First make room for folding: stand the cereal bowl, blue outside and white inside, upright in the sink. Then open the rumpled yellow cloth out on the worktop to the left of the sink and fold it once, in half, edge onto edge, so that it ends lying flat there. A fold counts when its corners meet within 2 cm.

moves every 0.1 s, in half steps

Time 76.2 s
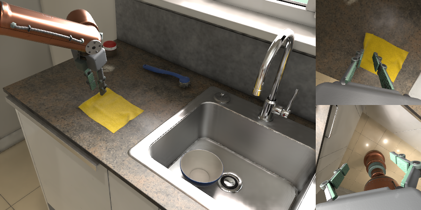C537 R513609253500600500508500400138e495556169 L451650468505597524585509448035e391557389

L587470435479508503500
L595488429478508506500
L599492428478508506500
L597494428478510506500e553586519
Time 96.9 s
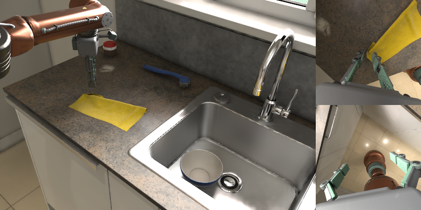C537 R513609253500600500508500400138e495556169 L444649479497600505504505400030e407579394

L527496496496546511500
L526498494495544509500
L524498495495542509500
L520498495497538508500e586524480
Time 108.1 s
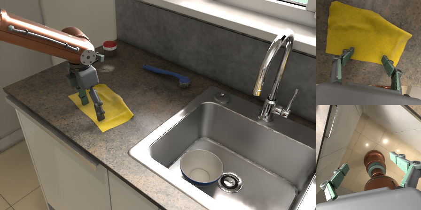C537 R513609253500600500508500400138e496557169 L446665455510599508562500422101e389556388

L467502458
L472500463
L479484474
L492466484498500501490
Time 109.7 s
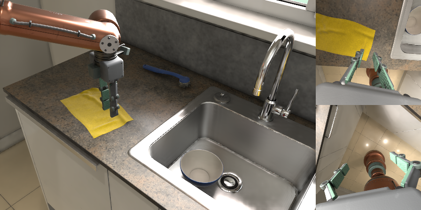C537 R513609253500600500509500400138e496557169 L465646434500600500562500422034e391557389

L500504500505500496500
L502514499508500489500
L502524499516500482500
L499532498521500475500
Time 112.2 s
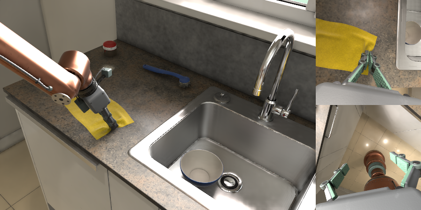C537 R513609253500600500508500400138e496557169 L466663434530592524562500422002e387544382

hold
hold
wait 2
Le488508503
Le481514507
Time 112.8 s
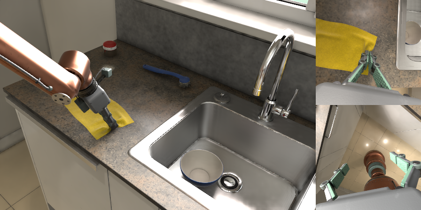C537 R513609253500600500508500400138e496557169 L466663434530592524562500422002e387545382

Le477518508
Le479518507
L500500500e479518507
Le481518507
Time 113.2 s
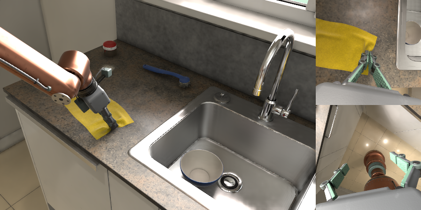C537 R513609253500600500509500400138e496557169 L466663434530592524562500422002e383548384

Le481518507
Le483518506
Le483518506
Le483518506
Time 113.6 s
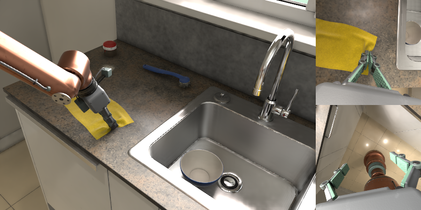C537 R513609253500600500508500400138e496557169 L466663434530592524562500422002e380551385

hold
Le485518505
hold
Le480522505
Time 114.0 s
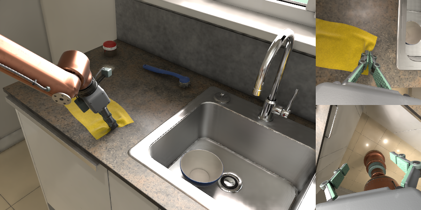C537 R513609253500600500508500400138e496557169 L466663434530592524562500422002e377554386

hold
Le482522504
Le486520504
Le482524504
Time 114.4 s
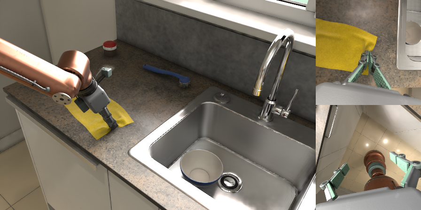C537 R513609253500600500508500400138e496557169 L466663434530592524562500422002e374558387

hold
Le484524503
hold
Le484528503
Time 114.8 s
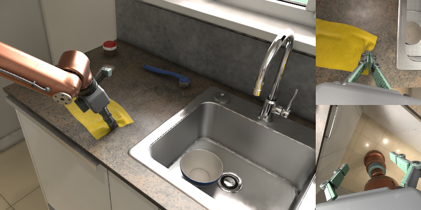C537 R513609253500600500508500400138e496557169 L466663434530592524562500422002e372562387

L496496502e483524501
L491480509499500498500e477518498
L482462519496500497500e470510492
L470442536493500494500e462510489
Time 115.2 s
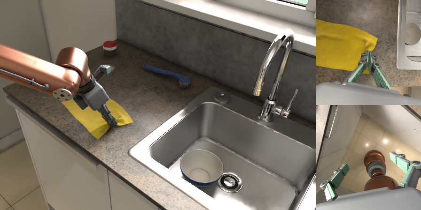C537 R513609253500600500508500400138e496557169 L464660436531592523562499422002e368565387

L461430549490500493500
L451428560487500491500
L444436566486502489500
L438452571482502486500
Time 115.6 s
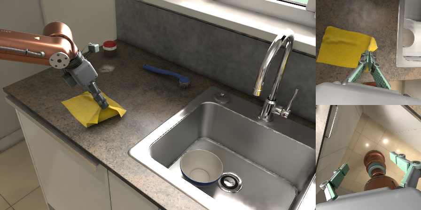C537 R513609253500600500508500400138e496557169 L457648446536592516562490422002e361567385

L434468577482502486500e492524502
L433486580482502486500
L432502580485502487500
L432518580486500489500e538528520
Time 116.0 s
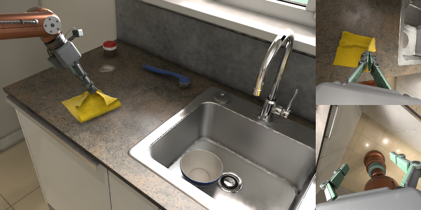C537 R513609253500600500509500400138e496557169 L445645460544589505559475423002e362571386

L437526573489500492500e551526525
L453524555493500494500e547522520
L469520537496500497500e539510513
L478516524
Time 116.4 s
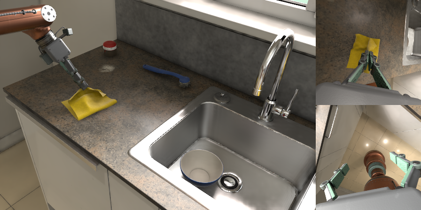C537 R513609253500600500508500400138e496557169 L436649471549587500557468424002e370575389

L481514520499500498500
L480510523e519530507
L481514522499500498500e509560505
Re500500500 L481526520e513580505
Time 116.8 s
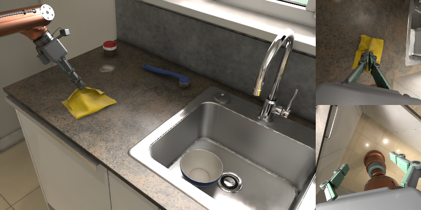C537 R513609253500600500509500400138e496557169 L432652475550587499557467424002e374580391

Re502500499 L482536519497500499500e529586504
L486542518e542576500
L491542513e547562500
L494532507e533538500
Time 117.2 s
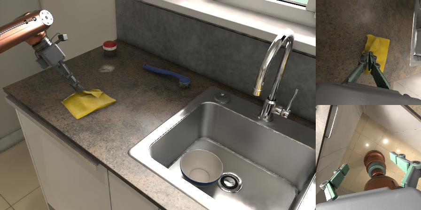C537 R513609253500600500508500400138e496557169 L429659478550586498556465425002e380594391

hold
hold
L500498500
hold
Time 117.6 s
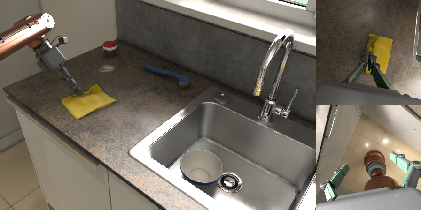C537 R513609253500600500508500400138e496557169 L429661478550587498556466425002e382596391

hold
hold
hold
hold
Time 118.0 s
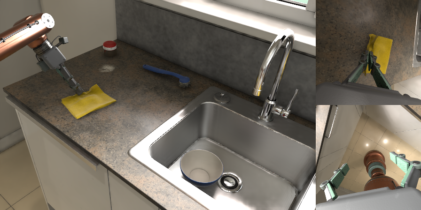C537 R513609253500600500508500400138e496557169 L429661479550587498556466425002e382596391

hold
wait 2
L499498498500500500516
hold
hold
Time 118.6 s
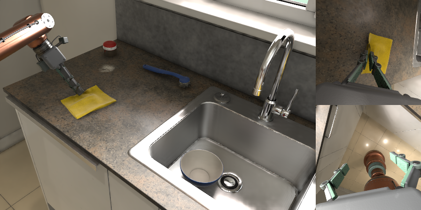C537 R513609253500600500508500400138e496557169 L429661479550587498556466425011e382596391

hold
hold
hold
L498498501503500501500
L493498508506500504500
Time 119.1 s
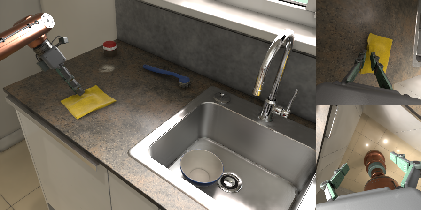C537 R513609253500600500508500400138e496557169 L429661479550587498556466425018e382596391

L486496518513500509500
L481486525521500517500
L479470525528500522532
L484438512530500526500
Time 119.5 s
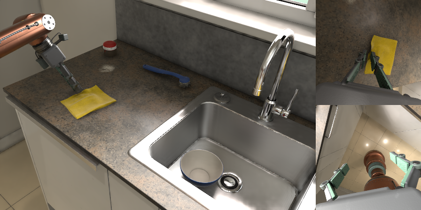C537 R513609253500600500508500400138e496557169 L426659483542590508559480422018e375595390

L490412493524498528500
L493396470513496532500
L491396453503494534500
L489400443495492536500e501452502
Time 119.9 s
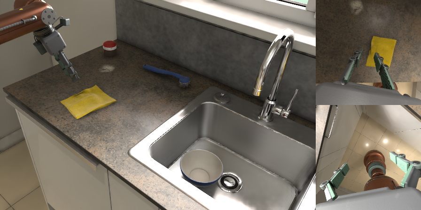C537 R513609253500600500508500400138e496557169 L424642479524595519562500422049e365587388

Re497494499 L489406443492490535500
L491422451491492528500
L493442466492494521500
L493470481
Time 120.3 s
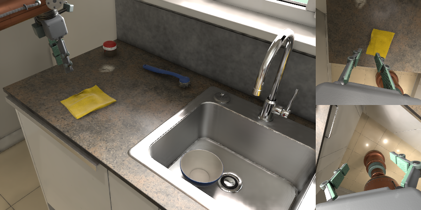C537 R513609253500600500508500400138e495556169 L423627471505599516565509425050e367580389

L497488493
hold
L499498498498500501500
hold
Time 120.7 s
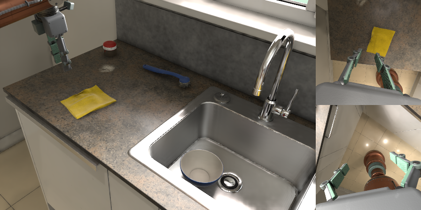C537 R513609253500600500508500400138e495556169 L422626470503599515566509425050e368579389

hold
L513518509500500500460
L526538523500500500460
L546564538500500500460
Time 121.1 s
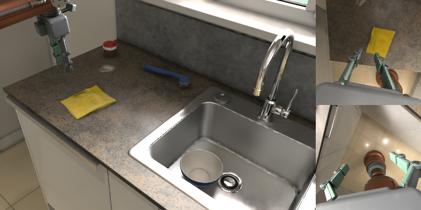C537 R513609253500600500508500400138e495556169 L424629471503599514566509425042e371577390

L555576547500500500460
L550568545502500499466e595438509
L537552538
L527538529
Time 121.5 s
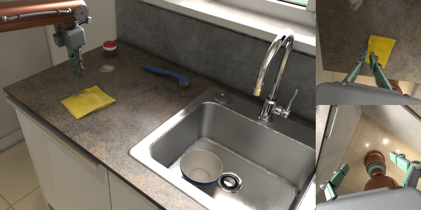C537 R513609253500600500508500400138e495556169 L433641479502599514566509425008e387567392

L523534527
L526536528
L529542529502500499500
L531546528
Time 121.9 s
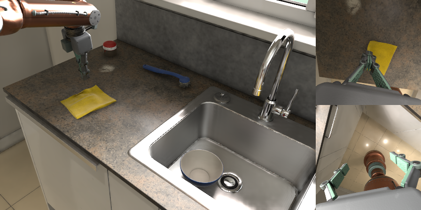C537 R513609253500600500509500400138e495556169 L437648484503599515566509425000e408564391

L529548524
L522550519
L514552511
L505552506e514554502
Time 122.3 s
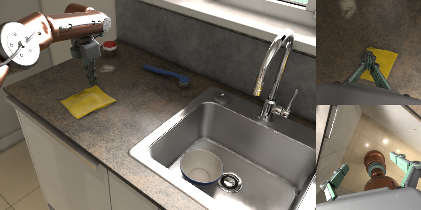C537 R513609253500600500508500400138e495556169 L442657487503599515566509425000e421578391

L499548503e498538505
L498534501e495524504
Le497508499
hold
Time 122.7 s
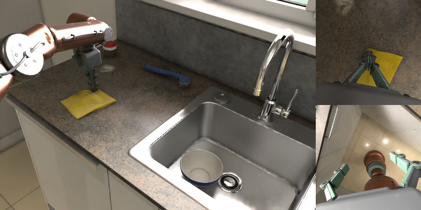C537 R513609253500600500509500400138e495556169 L442663488503599515566509425000e421583392

hold
hold
L500500500
L499482498502500499500
L499460498504500498540e461440501
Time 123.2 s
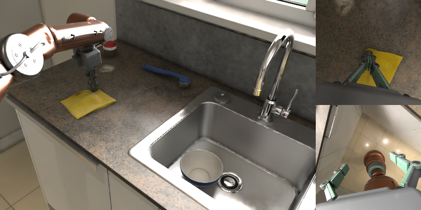C537 R513609253500600500508500400138e495556169 L442663488503599515566509425000e421582392

L493434485504500498540e416408499
L490420469504500498540e382412502
L488414450502500499540
L486412432499500498539
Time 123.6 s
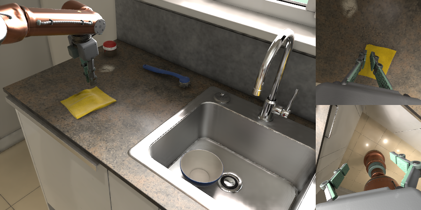C537 R513609253500600500508500400138e495556169 L441650483504598517566511426019e402566392

L482412418497500499500
L478412411496500500500
L478416415
L482430429
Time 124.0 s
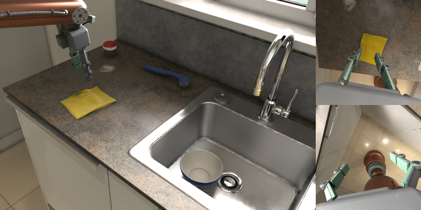C537 R513609253500600500508500400138e495556169 L438635469504599517566510426050e377563389

L485452449496500502500
L491476471
L496492486
hold
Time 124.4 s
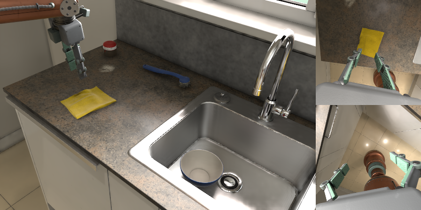C537 R513609253500600500508500400138e495556169 L436628462504599516566509426050e371563387

hold
hold
hold
hold
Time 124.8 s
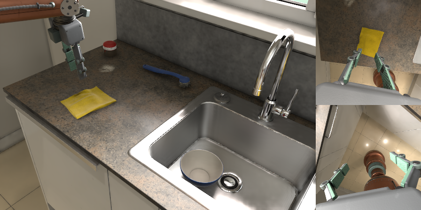C537 R513609253500600500509500400138e495556169 L436628462504599515566509425050e371563388

hold
hold
hold
hold
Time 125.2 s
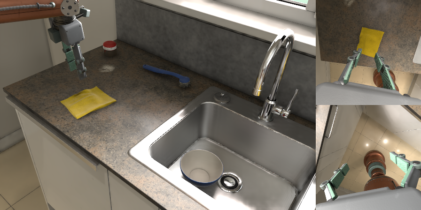C537 R513609253500600500509500400138e495556169 L436628462504599515566509425050e371563388

done
